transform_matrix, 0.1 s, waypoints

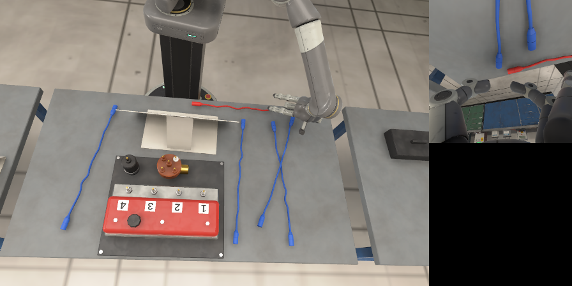R 268 604 93, -43 1 -90, -18 -98 7, 37, tips 0 -31 158, 30 125 157, 0 29 160, -30 125 157. Base. Camera 955 244 1055, -43 2 -90, -18 98 11
matrix: 0.884 -0.180 -0.432 0.268 -0.194 -0.981 0.012 0.604 -0.426 0.073 -0.902 0.093; gripper: 0.037; thumb: 0.000 -0.031 0.158; index: 0.030 0.125 0.157; middle: 0.000 0.029 0.160; ring: -0.030 0.125 0.157
base: 0.000 0.000 0.000

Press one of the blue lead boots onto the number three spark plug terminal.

matrix: 0.888 -0.154 -0.433 0.277 -0.169 -0.986 0.005 0.600 -0.427 0.069 -0.901 0.061; index: 0.030 0.124 0.158; ring: -0.030 0.124 0.158
base: 0.001 0.000 0.000
